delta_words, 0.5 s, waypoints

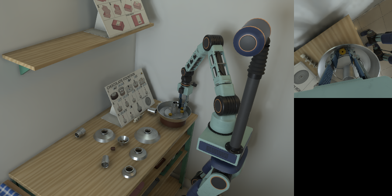R 322 1027 1688, 0 100 0, 67 0 -75, 36. Base. Camera 1897, 3 50 87, 100 -6 0

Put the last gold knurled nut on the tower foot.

R right 0 cw 1 close 25 B500500500
